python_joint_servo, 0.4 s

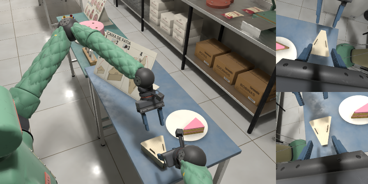R joints 116 64 -109 128 -58 48 -32, 611 -156 132, 7 68 -73, 100 -10 0, 60. L joints 119 38 -106 118 125 -52 -26, 623 -36 179, -5 -53 -85, -99 10 0, 60. Torso joints 495. Camera 218 -611 960, 37 66 -65, 87 -49 0
right.servo_j([2.017, 1.124, -1.898, 2.227, -1.009, 0.842, -0.560])
right.gripper.move(0.060)
left.servo_j([2.085, 0.664, -1.851, 2.063, 2.175, -0.908, -0.453])
left.gripper.move(0.060)
torso.move(0.495)

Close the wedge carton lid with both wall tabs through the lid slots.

finish()
